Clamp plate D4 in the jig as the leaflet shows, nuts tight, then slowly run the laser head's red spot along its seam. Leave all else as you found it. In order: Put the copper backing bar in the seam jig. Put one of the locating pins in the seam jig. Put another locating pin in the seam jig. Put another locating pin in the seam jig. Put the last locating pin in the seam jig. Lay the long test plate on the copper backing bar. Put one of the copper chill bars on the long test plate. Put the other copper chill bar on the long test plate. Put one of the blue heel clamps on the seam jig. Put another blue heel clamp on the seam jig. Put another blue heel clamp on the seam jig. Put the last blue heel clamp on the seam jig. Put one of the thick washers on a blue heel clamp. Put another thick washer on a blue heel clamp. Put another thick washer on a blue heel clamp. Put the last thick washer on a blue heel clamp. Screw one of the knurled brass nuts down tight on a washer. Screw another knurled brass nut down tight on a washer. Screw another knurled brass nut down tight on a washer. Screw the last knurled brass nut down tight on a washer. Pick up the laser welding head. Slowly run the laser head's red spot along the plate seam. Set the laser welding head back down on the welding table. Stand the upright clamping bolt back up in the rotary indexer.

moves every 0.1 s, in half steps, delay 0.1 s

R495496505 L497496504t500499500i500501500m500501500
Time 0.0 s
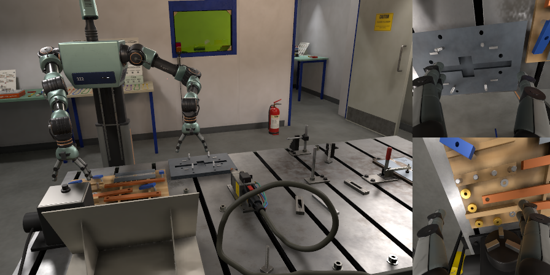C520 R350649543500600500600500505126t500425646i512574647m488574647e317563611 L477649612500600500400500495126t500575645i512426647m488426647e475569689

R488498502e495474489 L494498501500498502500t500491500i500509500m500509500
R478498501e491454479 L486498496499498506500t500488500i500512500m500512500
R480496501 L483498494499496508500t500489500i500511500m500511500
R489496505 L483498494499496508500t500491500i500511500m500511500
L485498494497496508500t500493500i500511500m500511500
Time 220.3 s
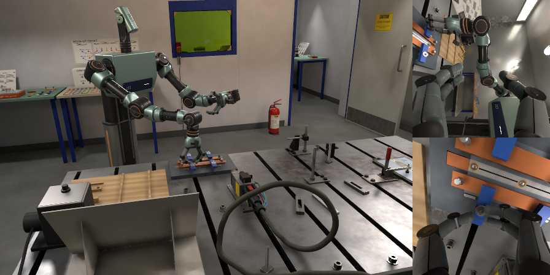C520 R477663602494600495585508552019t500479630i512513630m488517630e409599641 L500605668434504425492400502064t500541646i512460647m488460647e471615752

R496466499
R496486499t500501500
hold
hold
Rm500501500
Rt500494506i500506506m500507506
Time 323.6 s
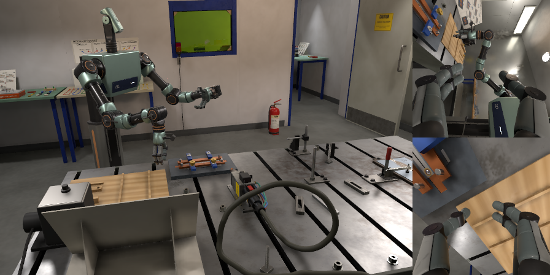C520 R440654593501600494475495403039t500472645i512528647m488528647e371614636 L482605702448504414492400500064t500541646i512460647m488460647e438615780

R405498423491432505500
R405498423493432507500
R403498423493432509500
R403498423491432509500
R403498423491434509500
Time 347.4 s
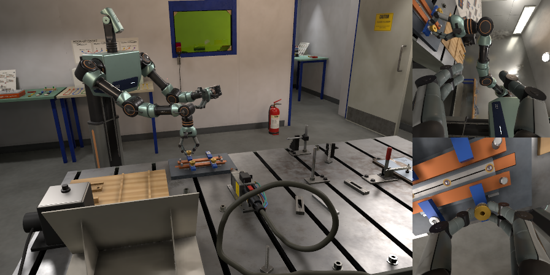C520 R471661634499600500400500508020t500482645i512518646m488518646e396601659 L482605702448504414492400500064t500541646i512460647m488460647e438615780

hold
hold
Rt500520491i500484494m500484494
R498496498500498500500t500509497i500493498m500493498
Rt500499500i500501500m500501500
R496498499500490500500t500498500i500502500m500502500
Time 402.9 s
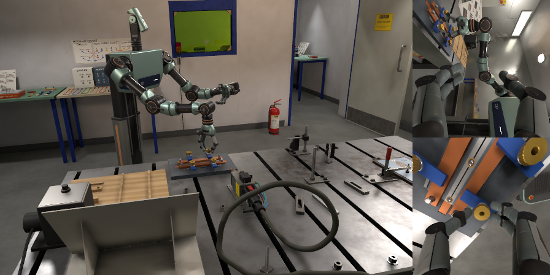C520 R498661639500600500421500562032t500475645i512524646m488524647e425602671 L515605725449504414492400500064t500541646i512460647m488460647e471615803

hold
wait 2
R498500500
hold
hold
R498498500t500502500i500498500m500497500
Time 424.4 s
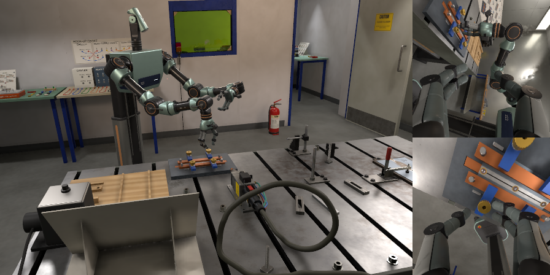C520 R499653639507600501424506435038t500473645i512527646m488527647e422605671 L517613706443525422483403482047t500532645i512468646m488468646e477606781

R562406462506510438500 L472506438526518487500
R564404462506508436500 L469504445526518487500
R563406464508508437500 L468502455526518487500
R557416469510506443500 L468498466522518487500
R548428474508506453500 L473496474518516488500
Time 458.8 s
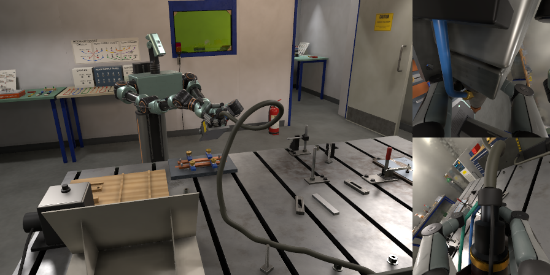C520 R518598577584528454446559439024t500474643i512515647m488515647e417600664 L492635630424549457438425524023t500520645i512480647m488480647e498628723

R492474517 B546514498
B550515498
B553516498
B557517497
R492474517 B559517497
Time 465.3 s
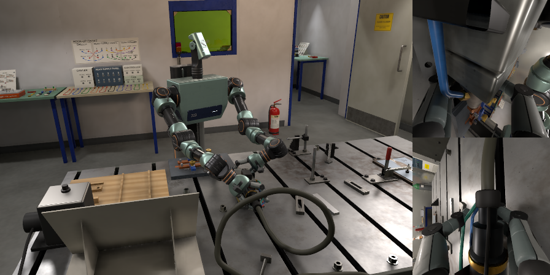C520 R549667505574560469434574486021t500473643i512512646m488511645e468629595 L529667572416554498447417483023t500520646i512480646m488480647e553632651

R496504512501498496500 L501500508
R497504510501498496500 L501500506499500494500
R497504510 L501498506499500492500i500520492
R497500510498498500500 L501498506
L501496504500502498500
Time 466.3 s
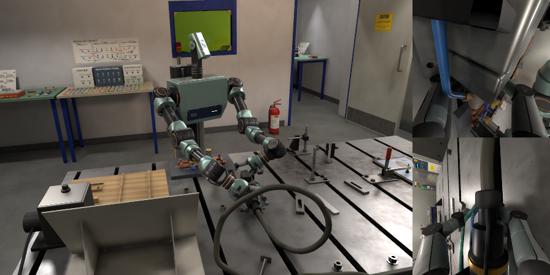C520 R549670505577556470438578488019t500474643i512511646m488511646e468626594 L529670573418558499443420481025t500523646i512482646m488479647e553631650

R497502510495506507500t500497500i500504500m500502499 L504494515496506499500t500511500i500496498
R495502507493508509500t500496500i500504500m500503499 L506496517496508499500t500503500i500495499
R493500507492510511500t500496500i500504500m500504500 L506500519496508499500i500496499
R493498507492512511500t500486502i500522500m500523501 L506500519496508499500i500495500
R491494507494510511500t500475502i500528500m500526501 L504500517496506497500i500494501
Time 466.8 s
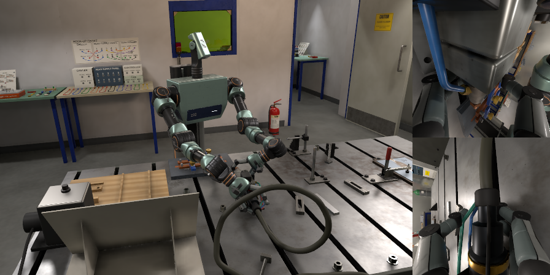C520 R548670505571560462432573489030t500469643i512517646m488515645e468631597 L530669575418558501443419488047t500535645i512474644m488468647e553632651

R491492507495508509500t500473501i500528499m500524501 L502498512498506500500i500494502m500498500
R489492507495508505500t500489501i500514500m500516500 L503498510498506500500i500494502
R489494509497506504500t500503500i500504500m500513500 L505498509i500494502m500499500
R489492511t500510500i500499500m500512500 L505496507i500495502
R488490513t500510500i500498500m500511500 L505494505i500495502
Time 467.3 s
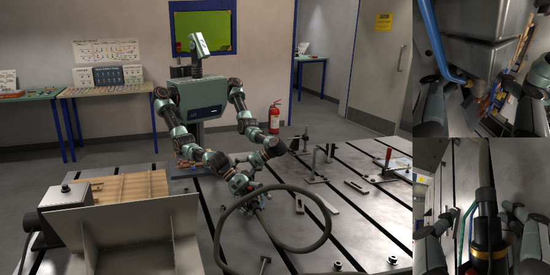C520 R546667506564562455428568491075t500449645i512544647m488539646e468637602 L531668577419558503441419493050t500535645i512469646m488467646e553633651

R484488512 L510492503
R482484514m500506500 L512488502i500497501
R478476517 L516484502i500499500
R473470523m500501500 L520480503i500502499
R464462528m500497500 L526478503
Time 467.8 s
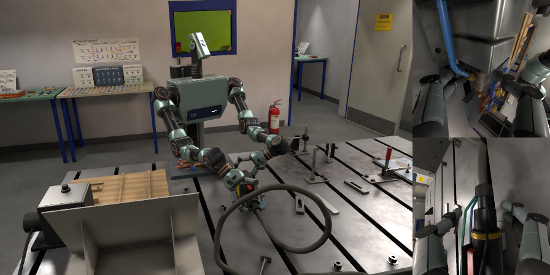C520 R541664510564562455427568491071t500457645i512542646m488548646e465642604 L534666577419558504442419492052t500535645i512465648m488467646e555632651

R460456531m500495500 L528476502
R460456531m500495500 L530474500
R464462530m500496500 L528476502
R471470522 L522480503
R480476517 L516486504
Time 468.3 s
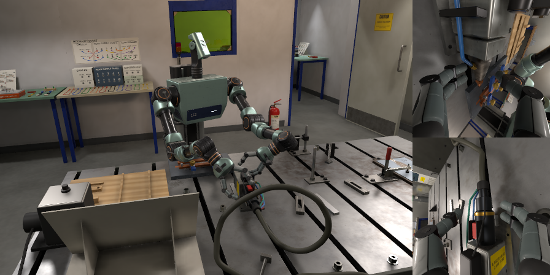C520 R531655517564562455427568491069t500457645i512542646m488543646e458648608 L541661577419558503442419492051t500535645i512467647m488467646e560627650

R489486509 L508492503
hold
R500496502
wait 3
L499498504
R502498500 L502498502
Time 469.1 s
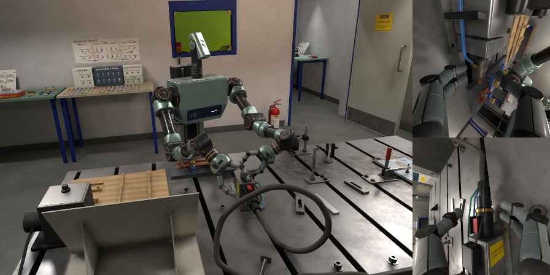C520 R529652518564562455428568491068t500457645i512542646m488542646e456649608 L543660577419558504442419492051t500535645i512467647m488467646e562625649

hold
hold
hold
R500496502
R500490502e502492498 L497490504e503486496
R500478502e502480498 L497480504e503474496
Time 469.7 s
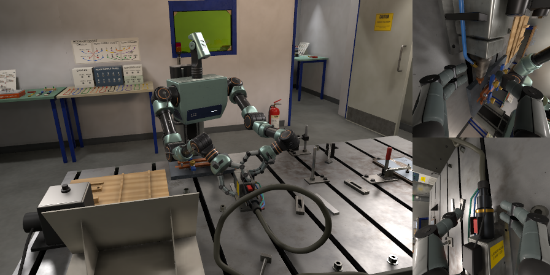C520 R529651518564562455428568491068t500457645i512542646m488542646e456649608 L544660577419558504442419492051t500535645i512467647m488467646e562625649

R500464502e502466498 L499466504e503460496
R499454504e502458498 L499454506e502454498
R499446504e503452496 L499444506e502450498
R500446502e503452496 L497446504e503448496
R500452502e503454496 L497452504e503448496
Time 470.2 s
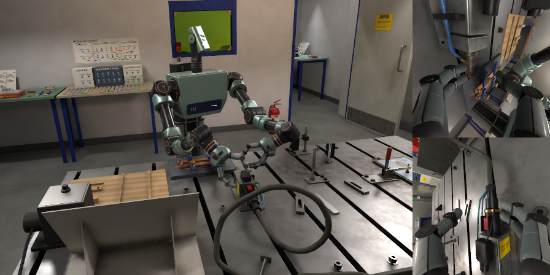C520 R529641518564562455428568491068t500457645i512542646m488542646e457641607 L544649577419558504442419492051t500535645i512467647m488467646e562617649

R498456502e502456498 L499454504e503450496
R500454502e502456498 L499454504e503450496
R500454502e502456498 L499454504e503450496
R499456504e502456498 L499456504e503450496
R499458504e502456500 L499458504e503450496
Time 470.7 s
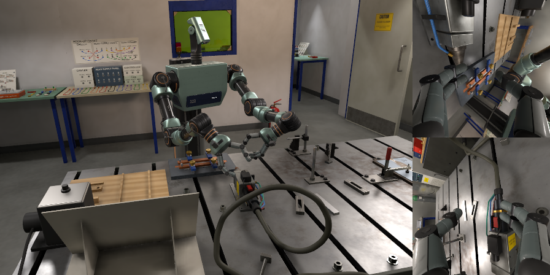C520 R529629518564562455428568491068t500457645i512542646m488542646e457629607 L544637576419558504442419492051t500535645i512467647m488467646e562605649

R500456502e502456498 L499456504e502450498
R500458502e502456498 L499458506e502452498
R500456502e502456498 L499456506e502450498
R500458502e502456500 L497456504e503448496
R499464504e500458502 L497464504e503448496
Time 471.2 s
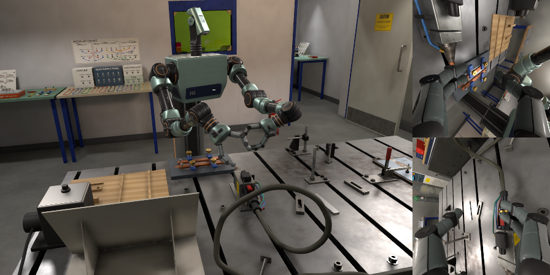C520 R529618518564562455428568491068t500457645i512542646m488542646e457618607 L544626577419558504442419492051t500535645i512467647m488467646e562594649

R499476504e500470502 L497478504e504460497
L499490506
hold
hold
hold
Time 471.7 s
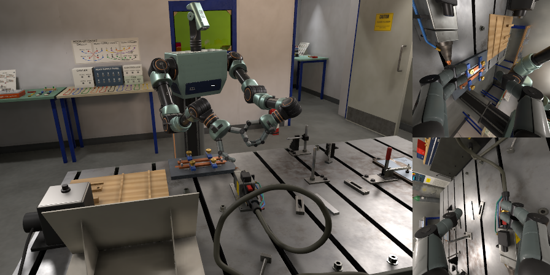C520 R529614518564562455428568491068t500457645i512542646m488542646e456612608 L544622577419558504442419492051t500535645i512467647m488467646e562588649

L499496504
R488494502497502504500t500506500i500494500m500494500 L508498503498496502500
R453490504494508511500t500504500i500497500m500497500 L534506499491484505500
R421486506491514519500t500508500i500494500m500494500 L565512495487474510500
R404484507491518525500t500504500i500496500m500496500 L589514498482464512500
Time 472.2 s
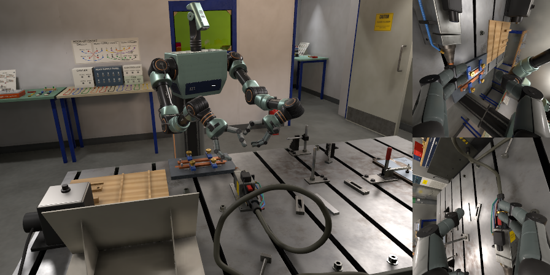C520 R522613518559564451424564492061t500461645i512539647m488539646e455613608 L549624575418556495444418491051t500535645i512467647m488467646e563590651

R402482505490520527500t500505500i500495500m500495500 L601510501478460511500
R397484504490520527500t500504500i500495500m500495500 L614508511476456511500
R397484504490520527500t500502500i500499500m500499500 L622500520475454509500
R399484505492520527500t500511498i500491499m500492499 L627492533475454509500
R397484504492520527500t500501500i500499500m500499500 L629484545475454507500
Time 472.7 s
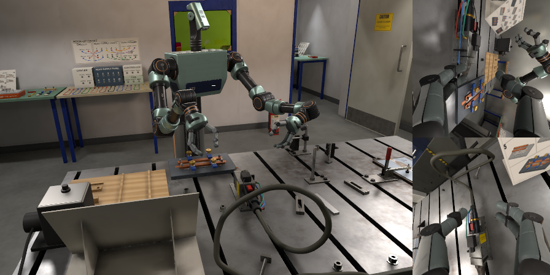C520 R495610518533570437410544502050t500467645i512534647m488534646e443616609 L578625576423544454456411490050t500535645i512467647m488467646e576602667

R399484505492518527500t500508498i500494499m500494499 L623472559475458507500
R400486505492518527500t500496501i500501501m500501501 L612462567475462505500
R399484503492520527500 L599450576475464505500
R399486503494520529500 L584440580475468505500
R397484502494520529500i500501500 L564430581477474505500
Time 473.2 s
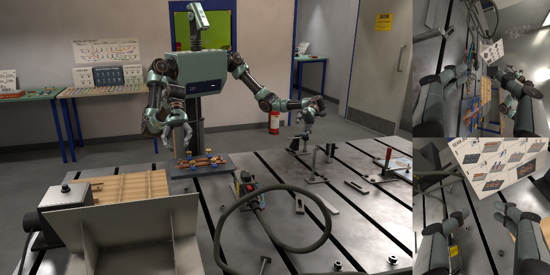C520 R468606519504570428404521516045t500469645i512531647m488531647e429616609 L609616593444526421463407495050t500535645i512467647m488467646e589611696

R397486502494520527500 L544424578481480506500
R403486501495518526500 L519424571485486508500
R417490501497516522500 L500424564487490510500
R451494502498510514500 L482428556490494513500
R484496502 L469436548492498515500
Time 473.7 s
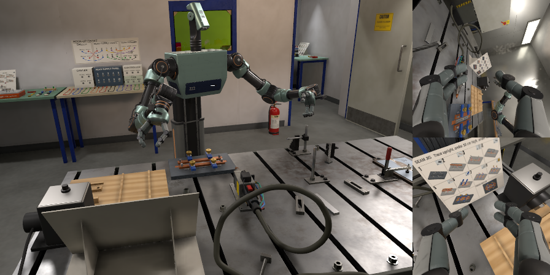C520 R443603519477564427405501530046t500468646i512531647m488531647e414613609 L617596611456511411469405503050t500535645i512467647m488467646e598606726

L461446539496500516500
L453454532500502516500
L446462527504504519500
L445472521506504519500
L447478517508504517500
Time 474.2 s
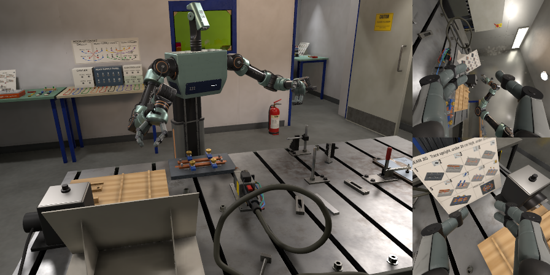C520 R443603519476564427405499531046t500468646i512531647m488531647e413612609 L605583620455504411484401503050t500535645i512467647m488467646e604591745

L458484513506504513500
L477492509503502508500
L491496505
hold
hold
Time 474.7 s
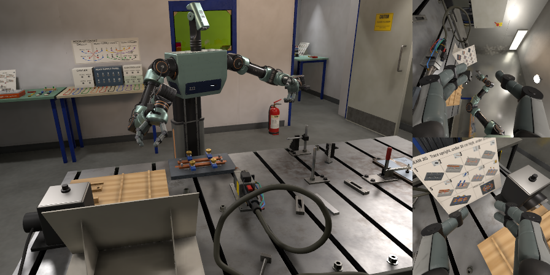C520 R443603519476564427405500531046t500468646i512531647m488531647e414612609 L598581622453504412492400500050t500535645i512467647m488467646e606583750

hold
hold
R496500501
hold
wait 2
B504502503
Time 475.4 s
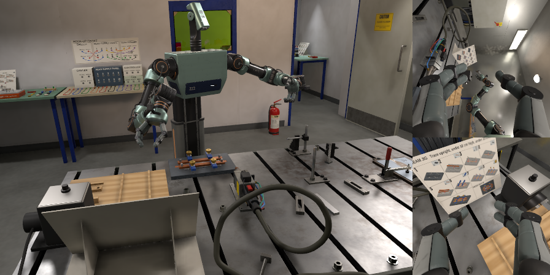C520 R442603519476564427405500531046t500468646i512531647m488531647e413612609 L598581621453504412492400500050t500535645i512467647m488467646e606583750

B514507511
B528513521
B540519531
B548523537
B553526541
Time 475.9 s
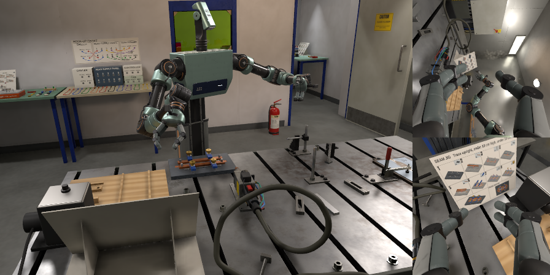C520 R461603511481564426403500525046t500468646i512531647m488531647e428612599 L611580623458504409492400500050t500535645i512467647m488467646e612583751

B555527542
B554527542
B549524538
B541520533
B529514523
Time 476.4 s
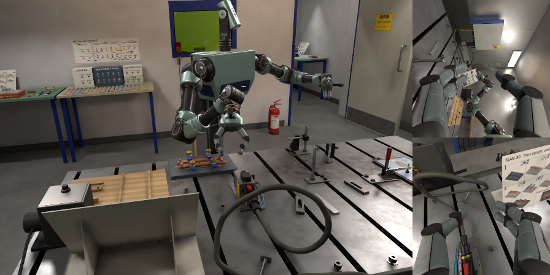C520 R524603493492564424400499509046t500468646i512531647m488531647e471612576 L653581627473504404493400498050t500535645i512467647m488467646e630583754

B516507513
hold
L483490508500500498500
hold
hold
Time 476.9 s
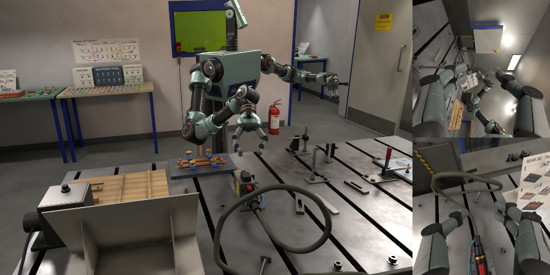C520 R534603491495564423400500506046t500468646i512531647m488531647e483612570 L659580630476504403492400498050t500535645i512467647m488467646e635582756

hold
hold
R498498502
L494496503
hold
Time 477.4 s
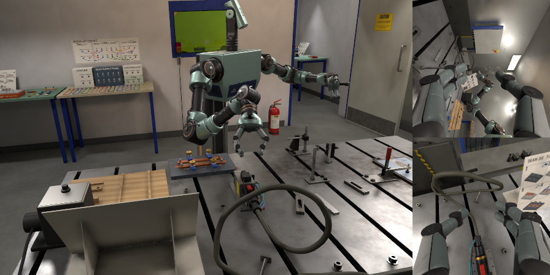C520 R536603491495564423400499506046t500468646i512531647m488531647e484612571 L661581629476504403493400498050t500535645i512467647m488467646e635582756

hold
R500502500 L500502502
R500510500e504512501 L500510502e500514498
R498522502e502526500 L497522504e500524500
R498536502e502538500 L496534503e500538500
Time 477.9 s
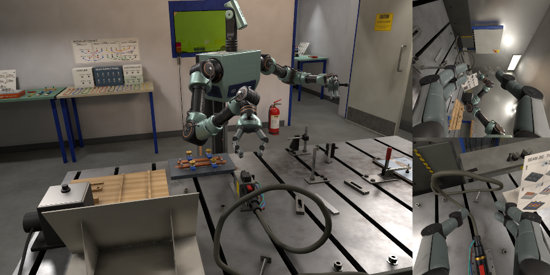C520 R535605491495564423400499506046t500468646i512531647m488531647e484613571 L661583629476504403492400498050t500535645i512467647m488467646e635584755

R498544502e502544502 L496544501e496550497
R498552502e499548506 L498552502e495558495
R498546500e500544502 L498546502e496550497
R498542500e502542500 L497540504e500544498
R498536502e504542499 L497536504e502540500
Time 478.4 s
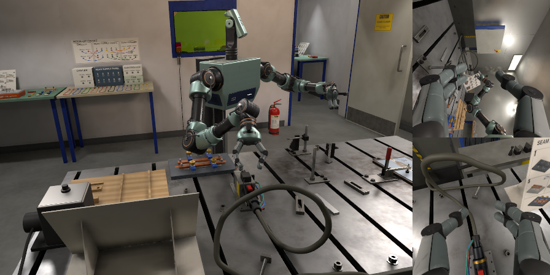C520 R535617491495564423400500506046t500468646i512531647m488531647e484624572 L660595629476504403492400498050t500535645i512467647m488467646e635596755

R498540502e502544500 L497540504e500546498
R498540502e502542500 L498540502e500546498
R498540502e502542500 L498538502e500544498
R498538502e502542500 L498538502e500544498
R498538500e504540501 L498538502e500542498
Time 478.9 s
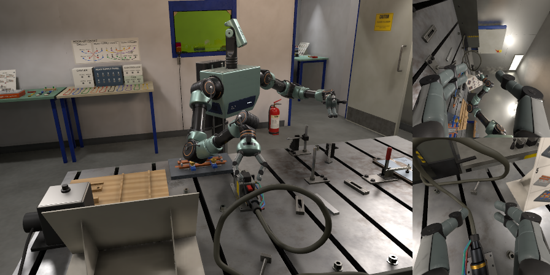C520 R535628491495564423400500506046t500468646i512531647m488531647e484636572 L660605629476504403492400498050t500535645i512467647m488467646e635607755

R498536500e504540499 L497536504e500542500
R498536502e502540498 L497536504e500540500
R498534502e502540498 L498532502e502538500
R498526502e505536495 L496524501e504530501
hold
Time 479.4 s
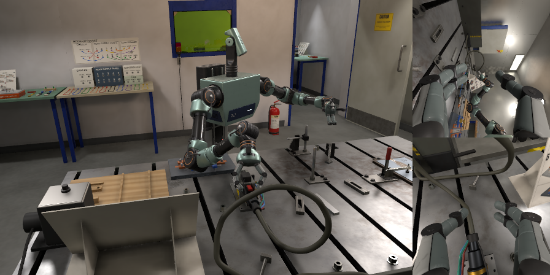C520 R535639491495564423400499506046t500468646i512531647m488531647e484646571 L660616629476504403492400498050t500535645i512467647m488467646e635618755

L497500504
L497498504
hold
hold
R505520476500502500500
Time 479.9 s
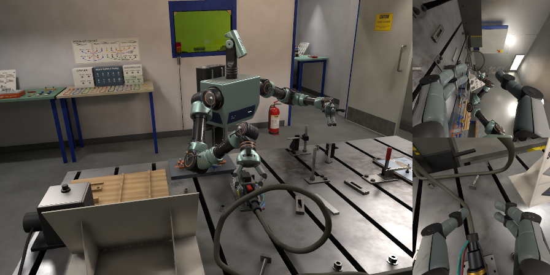C520 R535639491495564423400500506046t500468646i512531647m488531647e484648571 L660617630476504403492400498050t500535645i512467647m488467646e635619756

R513538451500506500500
R518548438500508500500
R519548434500508500500
R519548434500508498500
R519548434498508498500
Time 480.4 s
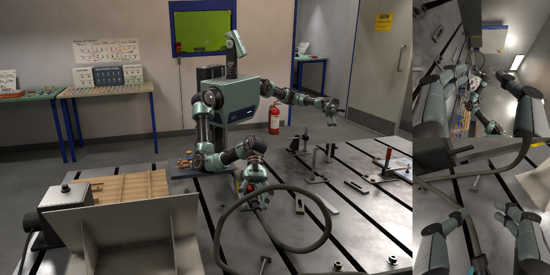C520 R539650477490565424401499512046t500468646i512531647m488531647e494649571 L660617629476504403492400498050t500535645i512467647m488467646e635619756

R519550432498508500500
R517550434498508500500
R517546436498508500500
R516540444500506500500
R510524467
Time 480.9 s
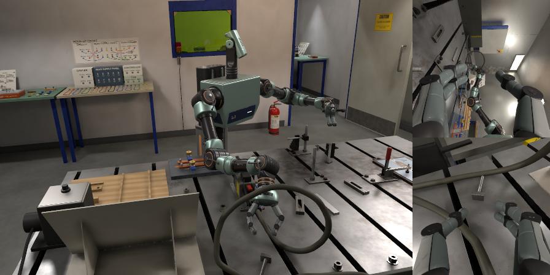C520 R544663459484564425402499520046t500468646i512531647m488531647e507644567 L660617629476504403492400498050t500535645i512467647m488467646e635619756

hold
R498498500498500498500
hold
hold
hold
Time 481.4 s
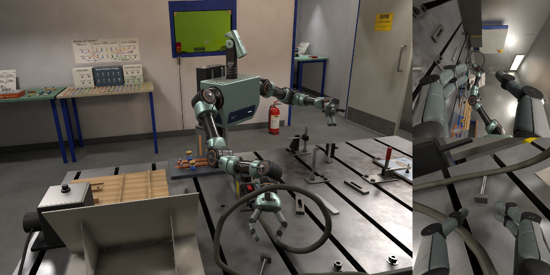C520 R545665456484564425402500520046t500468646i512531647m488531647e511641565 L660617629476504403492400498050t500535645i512467647m488467646e635619756

hold
R500498502
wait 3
R495512479500504500500
R492526457500508500500
R490528454500508500500
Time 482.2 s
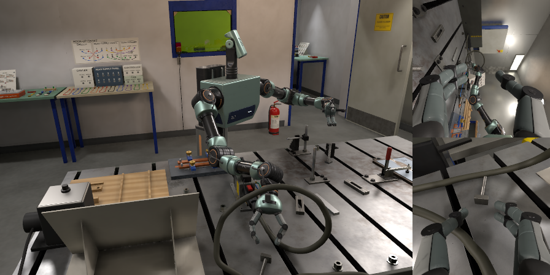C520 R545667453483564425403500522046t500468646i512531647m488531647e512640565 L660617630476504403492400498050t500535645i512467647m488467646e635619756

R491522462
R490516472500502500500
R489510478
R491506491
hold
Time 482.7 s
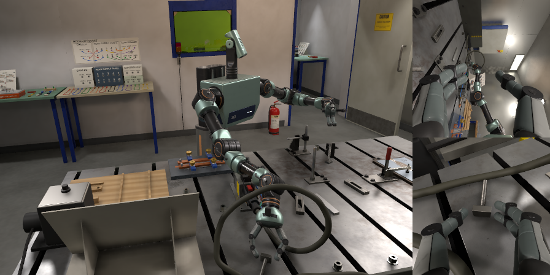C520 R543673444480565426403500526046t500468646i512531647m488531647e518628559 L660617629476504403492400498050t500535645i512467647m488467646e635619756

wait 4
Rm500500499
hold
hold
R497500504t500505500i500495500m500496500
hold
R497500504t500505500i500495500
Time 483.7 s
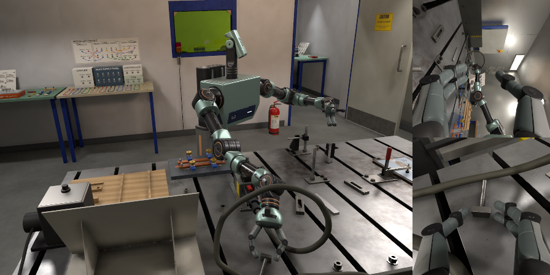C520 R543673444480564426403500526045t500468646i512531647m488531646e518628558 L660617629476504403492400498050t500535645i512467647m488467646e635619756

Rt500505500i500495500m500496501
Rt500505500i500495500m500496500
Rt500505500i500495500m500495500
Rt500501500i500499500m500494500
hold
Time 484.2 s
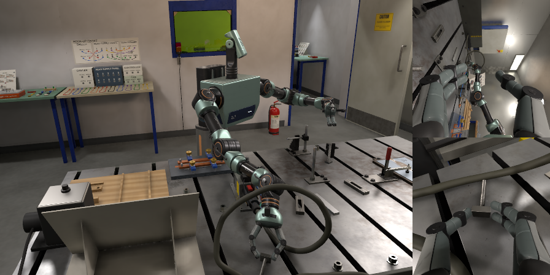C520 R543673445480564426403499526033t500475646i512524647m488526647e518629559 L660617630476504403492400498050t500535645i512467647m488467646e635619756

Rt500499499m500495500
Rm500494500
R498498502
Rm500499500
Rt500507498i500494498m500496498
R498496502t500514496i500490497m500492497
